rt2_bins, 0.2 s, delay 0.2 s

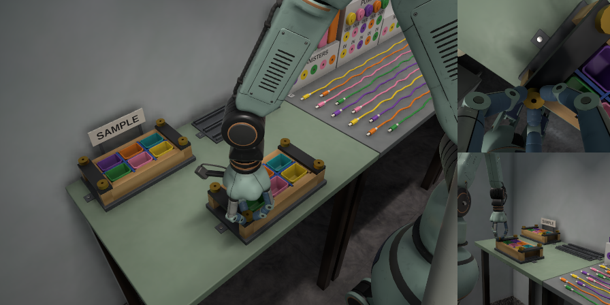R 285 199 860, -1 0 -100, 15 -99 0, 18, tips 0 -17 145, 15 8 145, -15 9 146. Base. Camera -93 534 1496, 59 -46 -67, -65 -76 -5

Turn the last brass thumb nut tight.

0 128 128 128 128 129 107 216 128 128 128 128 128 128 128 128 128 128 128 128
